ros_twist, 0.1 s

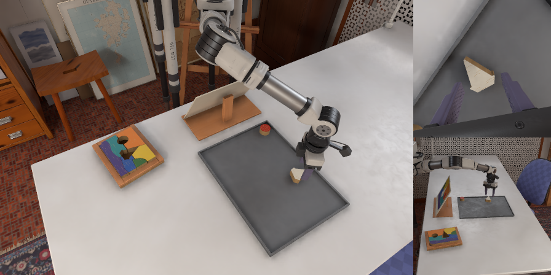R 822 72 69, 0 0 -100, 87 -50 0, 57. Base. Camera 1191 -417 852, -60 24 -77, 38 93 -1

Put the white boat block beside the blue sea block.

twist: {linear: {x: -0.007, y: -0.014, z: -0.101}, angular: {x: 0.00, y: 0.00, z: 0.00}}
gripper: {position: 0.057}
cmd_vel: {linear: {x: 0.000, y: 0.000}, angular: {z: 0.00}}
